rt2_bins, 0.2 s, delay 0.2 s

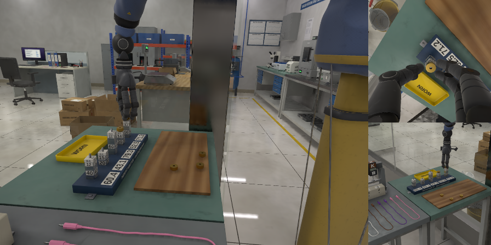R -263 -956 123, 0 -1 -100, 89 46 0, 27, tips 0 -25 177, 15 25 178, -15 24 178. Base. Camera 629 -837 373, -94 12 -31, 12 99 3

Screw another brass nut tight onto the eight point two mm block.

0 129 128 128 129 128 202 209 128 128 128 128 128 128 128 128 128 128 128 128
